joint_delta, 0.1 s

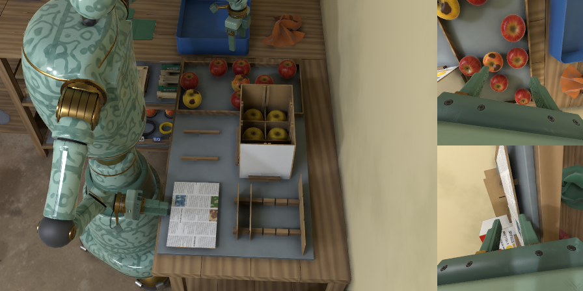R joints -11 60 -73 115 -60 -93 63, 238 -286 48, 98 1 -19, -19 0 -98, 34. L joints 87 64 -88 105 118 -103 49, 452 346 205, 1 -1 -100, 39 92 -1, 76. Torso joints 378. Base. Camera 483 -1120 1454, -5 61 -79, 100 5 -2

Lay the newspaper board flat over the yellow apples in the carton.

R501498500497499501501500
